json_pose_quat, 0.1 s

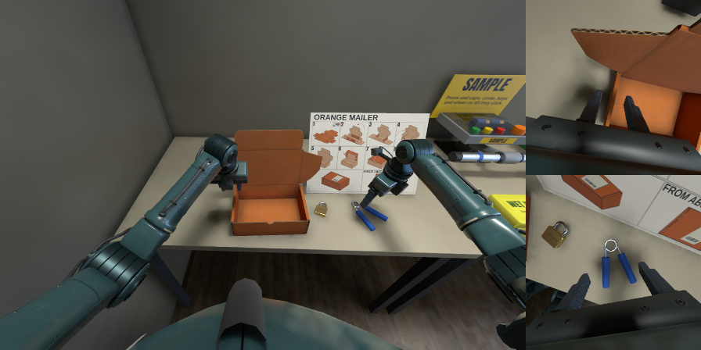R 534 -399 88, 12 7 -99, 49 -87 0, 86. L 577 62 130, 34 0 -94, -3 -100 -1, 40. Base. Head -4 43. Camera 112 -6 610, 73 -5 -68, -7 -100 0
{"right": {"position": [0.534, -0.399, 0.088], "rotation": [0.019, -0.965, -0.251, -0.066], "gripper": 0.086}, "left": {"position": [0.577, 0.062, 0.130], "rotation": [0.001, -0.985, 0.016, -0.174], "gripper": 0.040}, "base": [0.000, 0.000, 0.000], "head": [-0.070, 0.750]}

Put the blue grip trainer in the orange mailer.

{"right": {"position": [0.535, -0.398, 0.077]}, "left": {"position": [0.577, 0.061, 0.130]}}
